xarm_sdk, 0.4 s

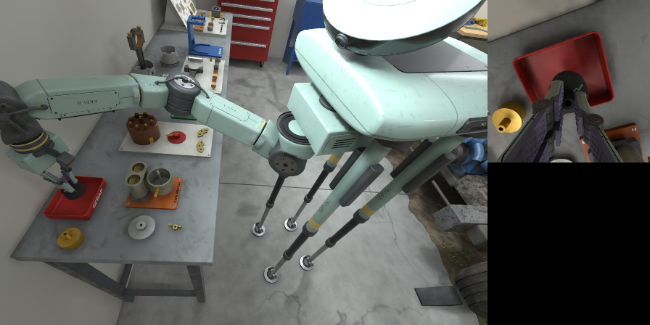R 844 -35 973, 0 0 -100, -54 -84 0, 11. Base. Camera 529 386 1500, -24 -60 -77, -96 25 11
arm.set_servo_cartesian([844.4, -35.1, 973.1, 179.9, -0.2, -32.7])
arm.set_gripper_position(81)
base.move(0.0, 0.0, 0.0)

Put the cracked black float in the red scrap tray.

arm.set_servo_cartesian([844.7, -34.5, 957.2, 180.0, -0.1, -32.6])
arm.set_gripper_position(56)
base.move(-0.1, 0.0, 0.0)
